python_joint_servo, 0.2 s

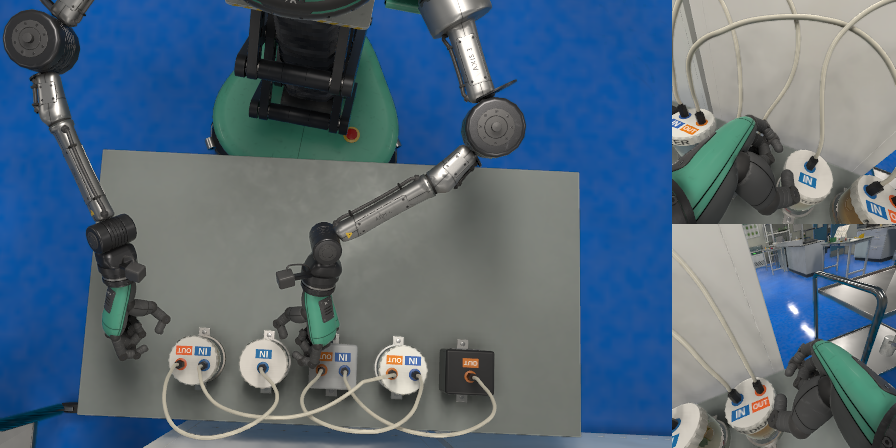R joints 81 37 -89 72 45 -29 104, 723 -125 159, 35 64 -68, 88 -47 2, 14, tips 17 26 107, 17 68 108, 6 43 74, -10 40 66, -22 40 59. L joints 84 37 -95 87 24 -52 138, 688 108 160, 52 -52 -68, -71 -70 -1, 15, tips 18 -26 106, 17 -68 108, 7 -44 74, -10 -41 65, -22 -39 60. Torso joints 282. Base. Camera 657 169 1474, -15 -1 -99, -19 98 2
right.servo_j([1.414, 0.646, -1.554, 1.256, 0.780, -0.501, 1.818])
right.gripper.move(0.014)
right.move_thumb(0.017, 0.026, 0.107)
right.move_index(0.017, 0.068, 0.108)
right.move_middle(0.006, 0.043, 0.074)
right.move_ring(-0.010, 0.040, 0.066)
right.move_little(-0.022, 0.040, 0.059)
left.servo_j([1.463, 0.643, -1.650, 1.511, 0.426, -0.901, 2.415])
left.gripper.move(0.015)
left.move_thumb(0.018, -0.026, 0.106)
left.move_index(0.017, -0.068, 0.108)
left.move_middle(0.007, -0.044, 0.074)
left.move_ring(-0.010, -0.041, 0.065)
left.move_little(-0.022, -0.039, 0.060)
torso.move(0.282)
base.move(0.000, 0.000, 0.000)

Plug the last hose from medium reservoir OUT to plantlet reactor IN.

right.servo_j([1.425, 0.798, -1.540, 1.435, 0.795, -0.535, 1.813])
right.gripper.move(0.015)
right.move_thumb(0.018, 0.026, 0.106)
right.move_ring(-0.010, 0.041, 0.065)
left.servo_j([1.472, 0.784, -1.631, 1.707, 0.429, -0.960, 2.411])
left.move_thumb(0.017, -0.026, 0.106)
left.move_ring(-0.010, -0.040, 0.066)
left.move_little(-0.021, -0.039, 0.060)
